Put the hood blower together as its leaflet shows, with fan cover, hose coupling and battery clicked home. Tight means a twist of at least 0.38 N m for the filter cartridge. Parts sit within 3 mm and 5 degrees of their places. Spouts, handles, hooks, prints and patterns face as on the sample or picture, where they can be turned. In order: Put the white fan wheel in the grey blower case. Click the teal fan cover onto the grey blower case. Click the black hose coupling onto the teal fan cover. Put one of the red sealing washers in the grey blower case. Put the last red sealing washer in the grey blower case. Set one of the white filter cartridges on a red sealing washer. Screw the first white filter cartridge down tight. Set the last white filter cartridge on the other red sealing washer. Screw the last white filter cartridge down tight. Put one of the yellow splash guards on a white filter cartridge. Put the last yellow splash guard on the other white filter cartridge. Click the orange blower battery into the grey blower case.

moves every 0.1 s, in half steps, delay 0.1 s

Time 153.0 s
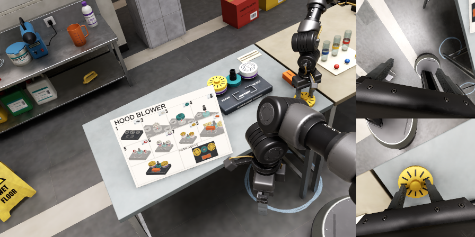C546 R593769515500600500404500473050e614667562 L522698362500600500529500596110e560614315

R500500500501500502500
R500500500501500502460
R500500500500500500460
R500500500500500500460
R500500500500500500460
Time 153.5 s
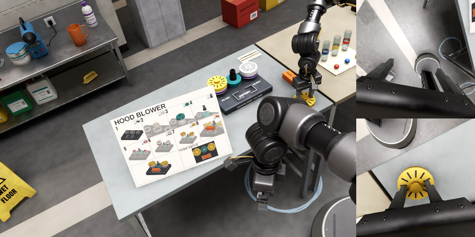C546 R593770515500600500404500473040e614668562 L522698362500600500529500596110e560614315

hold
hold
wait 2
R498480501500498500500
R494458506500496500500
R477432520500490500500
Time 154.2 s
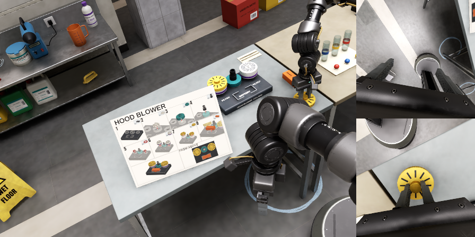C546 R592768515500600500404500473026e614667562 L522698362500600500529500596110e560614315

R459422537500486500500e517434508
R437422554500484500500
R425430564500482500500
R416444573500482500500
R414452576500482500500
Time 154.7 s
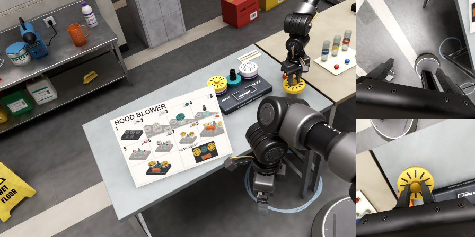C546 R580751526500600500408500461026e618654564 L522698362500600500529500596110e560614315

R412458578500482500500
R412462578500482500500
R411464579501480502500e465478473
R411466579501480502500e455480465
R409468580501480502500e444482456
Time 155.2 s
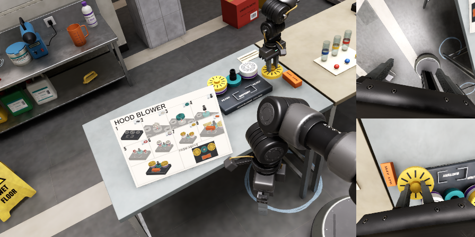C546 R562743542500600499414500449026e614649561 L522698362500600500529500596110e560614315

R411472579501482502500
R416486575503484501500
R423500568503486501500
R447518547503488501500e442540452
R471530524501492502500e467544476
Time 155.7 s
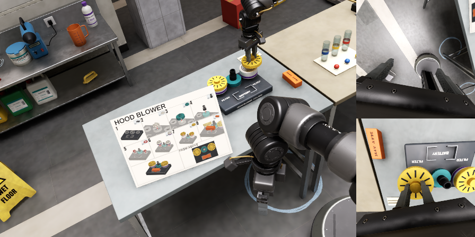C546 R540738561500600499422500437026e600648548 L522697362500600500529500596110e560614315

R493528507e487532492
Re496512498
hold
hold
hold
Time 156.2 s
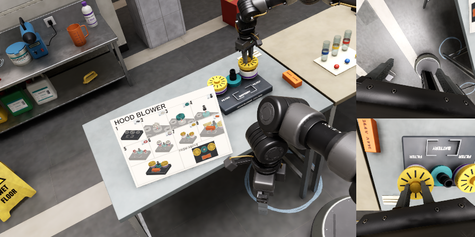C546 R538742563499600500424499435026e595654545 L522697362500600500529500596110e560614315

hold
hold
R502510499500498500500
R501518497500496500500
R501522497
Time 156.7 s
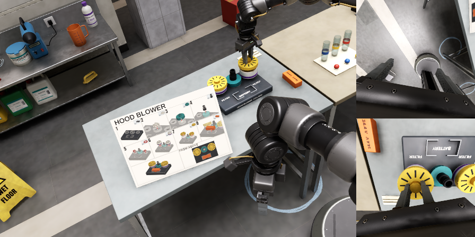C546 R538743562500600500424500434026e595654545 L522697362500600500529500596110e560614315

R499518498
R500516500
R500518500
R500518500
R502522499
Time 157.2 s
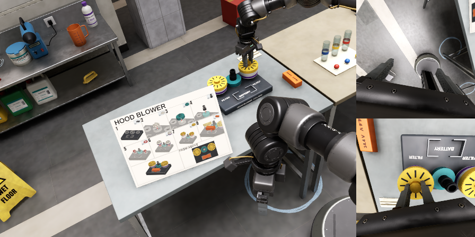C546 R538747562500600500425500434026e595657545 L522698362500600500529500596110e560614315

R502528499
R502532499e499530498
R502528499
R502524499
hold
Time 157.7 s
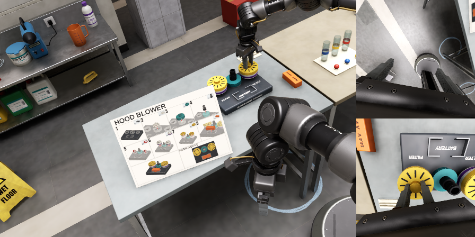C546 R538750562499600501425500434026e594660545 L523697362500600500529500596110e560614315

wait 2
R502516499
R502510499
R502506499
R502502499499500498516
hold
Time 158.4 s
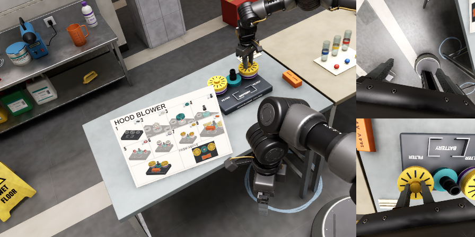C546 R538750562499600501425500434026e595660545 L523698362500600500529500596110e560614315

hold
hold
hold
hold
hold
hold
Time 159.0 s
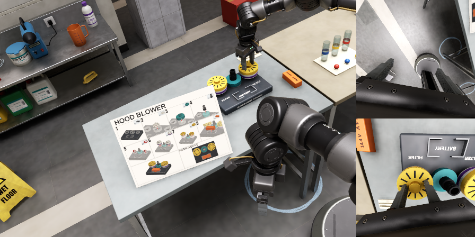C546 R538750562500600500425500434042e594660545 L522697362500600500529500596110e560614315

R501482502
R507464500500502500520
R533452492500506500500
R568458483500512500500
R601478478500516500500
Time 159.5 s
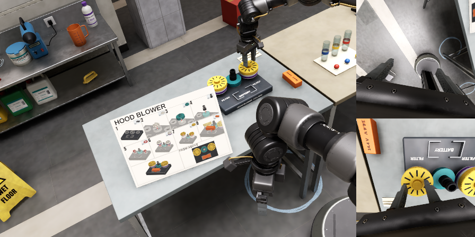C546 R541744561500600500424500436051e597656547 L522698362500600500529500596110e560614315

R614500477500518500500
R618522475498520501500
R617532473497520499500e599512559
R617538473499520498500
R613542475499518498500
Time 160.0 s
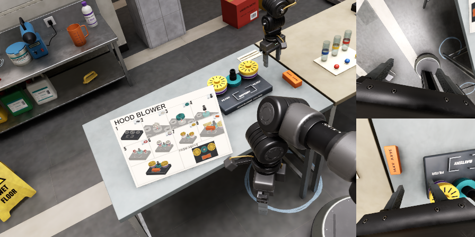C546 R567746556499600500415500448062e621655565 L522698362500600500529500596110e560614315

R603548477499518498500
R588554480499516498500
R559552487499512498500
R531544492500508500500
R509526496
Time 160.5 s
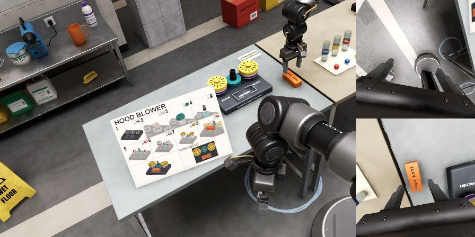C546 R587757552500600500409500459062e637661573 L523697362500600500529500596110e560614315

R502512499
R500502500
hold
hold
hold
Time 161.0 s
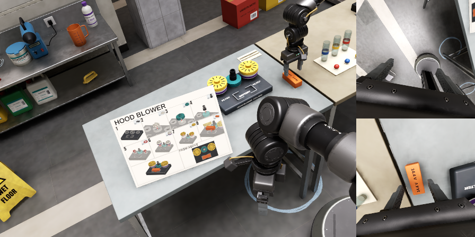C546 R588759551500600500409500460062e637663573 L522697362500600500529500596110e560614315

hold
R500514500
R500528500
R503544501
R500550500
R500546500
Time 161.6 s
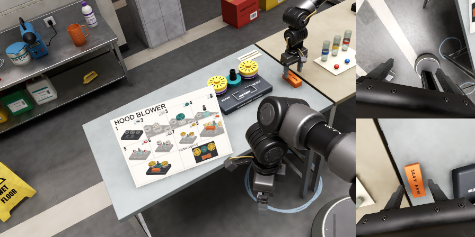C546 R588764551500600500409500460062e636665573 L522697362500600500529500596110e560614315

R500534500
R500518500
Re497498499
hold
R500498500500500500460
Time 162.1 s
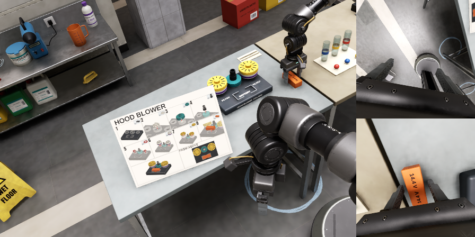C546 R588771552500600500409500460062e635669572 L522698362500600500529500596110e560615315

R500498500500500500460
R500500500500500500460
R500500500500500500460
R500500500500500500460
R500500500500500500490
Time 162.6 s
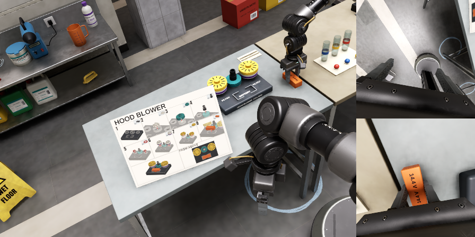C546 R588771552500600500409500460040e634668572 L522697362500600500529500596110e560615315

R500500500500500500490
R500500500500500500490
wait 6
R499484498500504500500
R497468495500512500500
R486450486500524500500
R475448473500534500500
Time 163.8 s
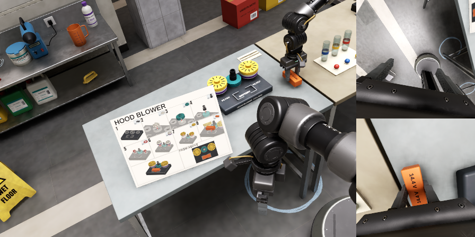C546 R587769551500600500407500462039e635667572 L522698362500600500529500596110e560615315

R459452460500542500500
R452462453500544500500
R447470449500544500500
R444476448500544500500
R442480449500546500500e436490468
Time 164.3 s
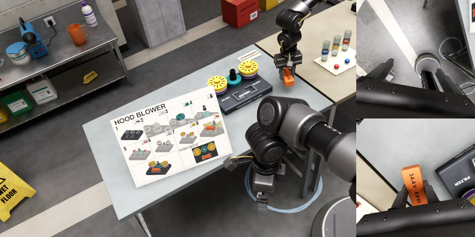C546 R578758542500600500400500496039e627664569 L522698362500600500529500596110e560615315

R442480452500546500500e437488467
R436480458500544500500e439488466
R433482465500544500500e441488462
R429480473500544500500e442478459
R427478481500546500500e441476455
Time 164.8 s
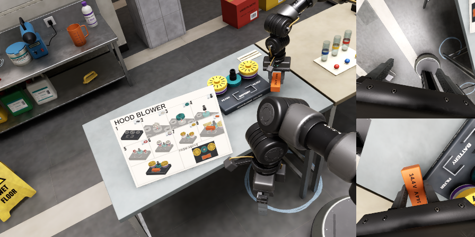C546 R563754532500600500405500532039e612662561 L522698362500600500529500596110e560615315

R427478488500544500500
R426482494501544502500
R426484501501544502500
R425484507501544502500e453486452
R423488510500546500500e449490445
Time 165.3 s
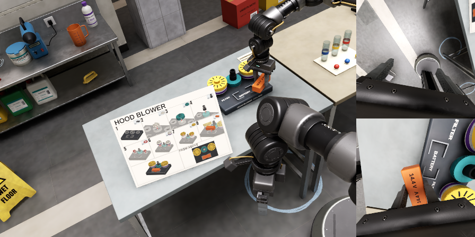C546 R546750530500600500423500564039e600659551 L522698362500600500529500596110e560614315

R425492509501544502500e447498439
R431504508501544502500
R445520508501538502500
R466528506500528500500
R485528503500518500500
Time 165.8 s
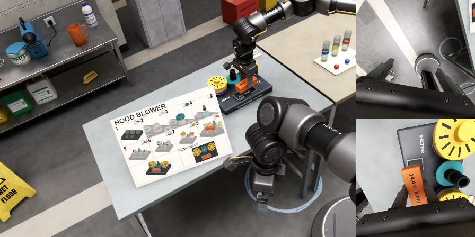C546 R530751532500600500449500586039e588660537 L522698362500600500529500596110e560615315

R497520499
R500510500
R500502500
hold
hold
hold
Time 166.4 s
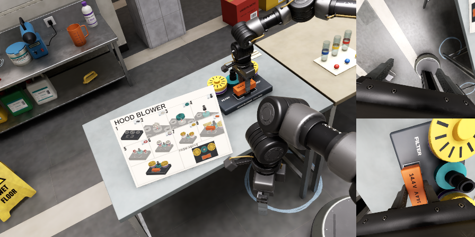C546 R529755532500600500453500588039e586664534 L522698362500600500529500596110e560615315

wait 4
R503498501
hold
hold
hold
R498504497496502501500
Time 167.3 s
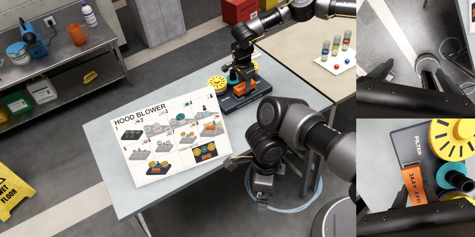C546 R529755532500600500453500588039e587664535 L522698362500600500529500596110e560615315

R497510495493502500500
R498516497490502499500
R500516500493500500500
R501514502
R501508502498500501500
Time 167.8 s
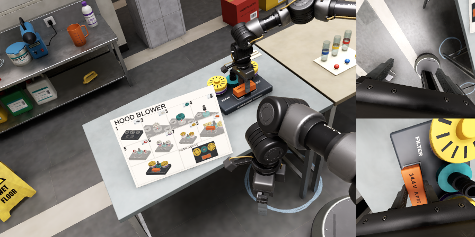C546 R529758532500600495454504589039e586667534 L522698362500600500529500596110e560615315

R503504505
R504502509
R504502509503500501500
R503504505507500500500
R503506501509500499500
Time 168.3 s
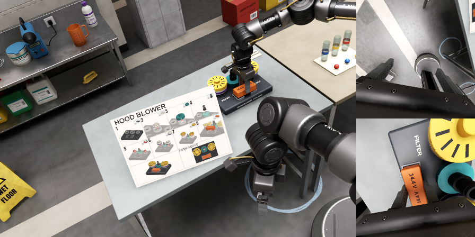C546 R529759532500600494454505589039e587668535 L522698362500600500529500596110e560615315

R501506497509500499500
hold
R502502499503500501500
hold
hold
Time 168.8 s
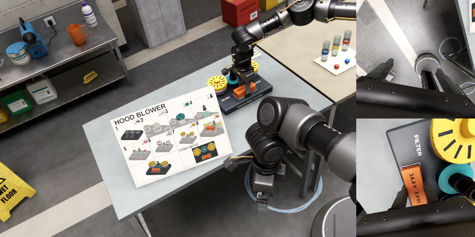C546 R529760532500600500454500589039e586668534 L522698362500600500529500596110e560615315

hold
R502508499
R502516499
R502522499
R500526500
R500530500
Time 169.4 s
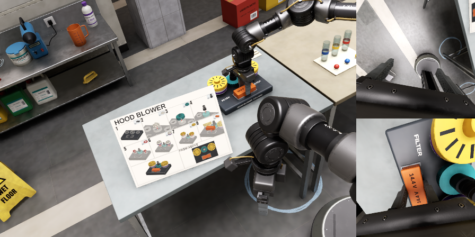C546 R529761532499600500454500589039e586669534 L522697362500600500529500596110e560615315

R500530500
R500530500500500500500
hold
hold
hold
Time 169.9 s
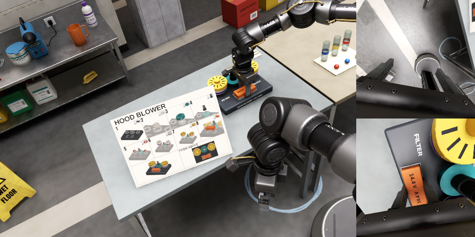C546 R529762532499600500454500589039e585670533 L523697362500600500529500596110e560615315

R500518500
R500506500
R500500500
R500496500
R500494500
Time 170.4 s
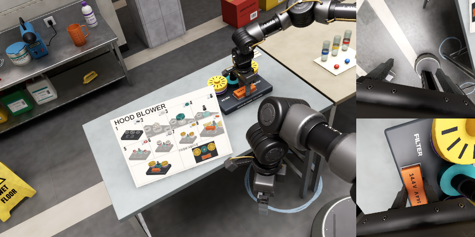C546 R529762532499600500454500589039e586669534 L522698362500600500529500596110e560615315

hold
hold
R500496500500500500513
hold
hold
hold
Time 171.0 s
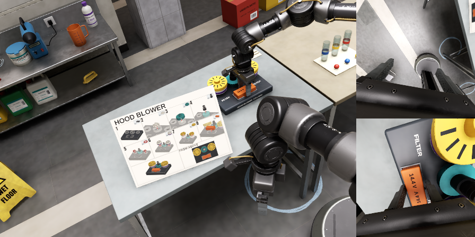C546 R529761532499600500454500589052e586669534 L522697362500600500529500596110e560614315

hold
hold
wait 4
R500484500
R502462499
R506430498
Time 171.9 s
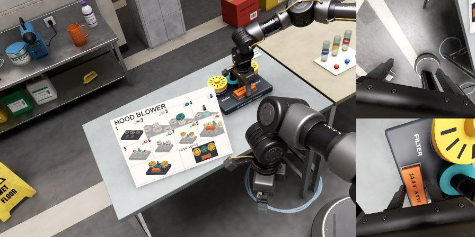C546 R529761532500600500454500589052e586669534 L522698362500600500529500596110e560615315

R515408497500500500540e518432519
R527394494500500500540e525412527
R539394491502500499540e535408532
R547402488500500500540e541410533
R547418491e540428528
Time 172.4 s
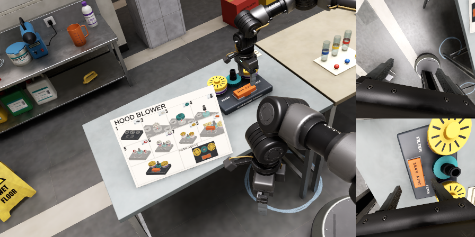C546 R533741531499600500454499589084e591652540 L522697362500600500529500596110e560614315

R538436492499500498500e532444519
R527454494e520460508
R514476496e511476502
Re504488499
hold
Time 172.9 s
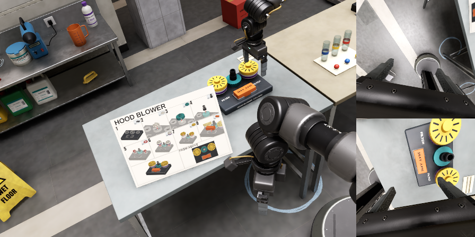C546 R541727529499600500454500589110e598640544 L522698362500600500529500596110e560614315

R500500500
hold
hold
hold
hold
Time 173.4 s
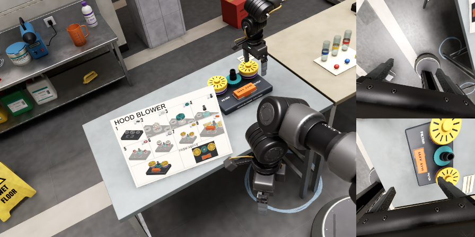C546 R541727529500600500454500589110e598640544 L522697362500600500529500596110e560614315

hold
hold
hold
hold
hold
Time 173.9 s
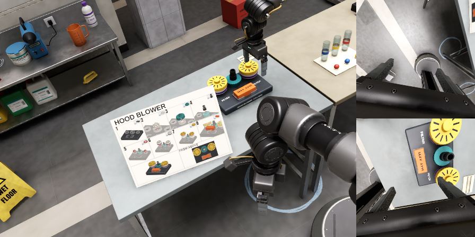C546 R541727529500600500454500589110e598640544 L522698362500600500529500596110e560614315

done
